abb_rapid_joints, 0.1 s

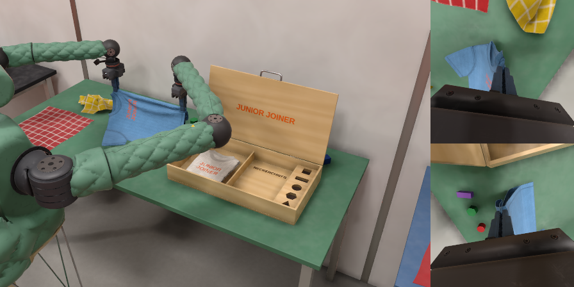R joints 91 33 -86 85 90 -94 -40, 889 -126 176, 0 0 -100, -100 -4 0, 3. L joints 98 44 -97 90 96 -88 -43, 871 267 176, 0 0 -100, 100 4 -1, 3. Torso joints 601. Base. Camera -528 -1178 1172, 70 44 -56, 53 -85 0
T_ROB_R: MoveAbsJ [90.7,32.5,-86.3,85.4,89.9,-93.7,-39.7], vmax, fine, tool0;
T_ROB_R: g_MoveTo 3.5;
T_ROB_L: MoveAbsJ [98.0,44.3,-97.2,89.7,95.6,-88.1,-42.7], vmax, fine, tool0;
T_ROB_L: g_MoveTo 3.3;
Set_torso [601.5];
Set_base [0.0,0.0,0.0];

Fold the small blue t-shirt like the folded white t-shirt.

T_ROB_R: MoveAbsJ [92.4,31.4,-85.7,83.2,91.0,-95.4,-40.7], vmax, fine, tool0;
T_ROB_R: g_MoveTo 3.6;
T_ROB_L: MoveAbsJ [99.8,43.5,-96.8,87.6,96.9,-89.9,-44.0], vmax, fine, tool0;
T_ROB_L: g_MoveTo 3.5;
